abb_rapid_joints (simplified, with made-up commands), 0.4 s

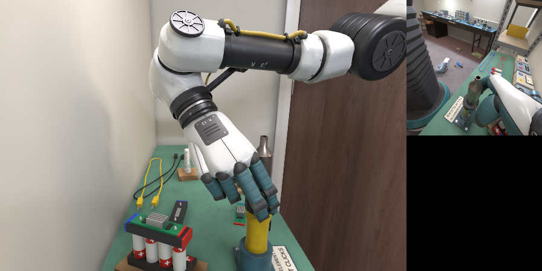R joints 46 23 46 57 -112 -68, 476 -315 925, -42 14 -90, 32 95 0, 36, tips 14 21 124, 24 73 126, 5 71 125, -10 43 56, -22 42 51. Torso joints 441. Base. Camera 707 -95 1103, -52 -81 -27, -84 54 1
MoveAbsJ [46.4,22.5,45.9,57.0,-111.6,-68.4], v10, fine, tool0;
g_MoveTo 35.9;
Set_thumb [13.6,21.0,124.2];
Set_index [23.5,73.1,125.6];
Set_middle [5.4,70.8,125.0];
Set_ring [-10.5,43.0,55.7];
Set_little [-22.1,41.9,51.1];
Set_torso [440.7];
Set_base [0.0,0.0,0.0];

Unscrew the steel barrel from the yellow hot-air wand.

MoveAbsJ [25.7,32.8,78.7,73.0,-93.2,-31.5], v400, fine, tool0;
g_MoveTo 41.8;
Set_thumb [14.7,22.7,124.3];
Set_index [23.6,72.5,125.7];
Set_middle [6.6,72.5,125.1];
Set_ring [-10.4,40.1,65.7];
Set_little [-21.4,39.4,60.1];
Set_base [0.0,-0.2,0.0];
